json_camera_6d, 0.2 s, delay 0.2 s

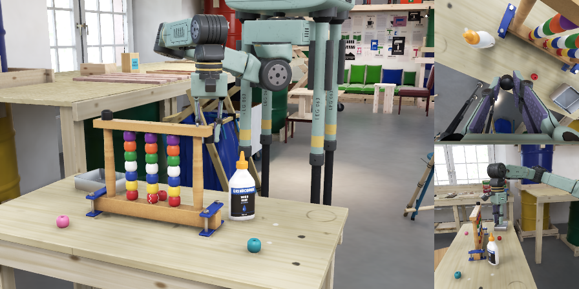R -20 -24 1123, -1 97 23, -100 1 -6, 24. Camera 414, 0 -97 -23
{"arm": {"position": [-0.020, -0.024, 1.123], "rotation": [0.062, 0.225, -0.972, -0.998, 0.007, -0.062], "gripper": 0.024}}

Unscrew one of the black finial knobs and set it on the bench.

{"arm": {"position": [-0.044, 0.074, 1.149], "rotation": [-0.074, 0.233, -0.970, -0.997, -0.016, 0.072], "gripper": 0.000}}
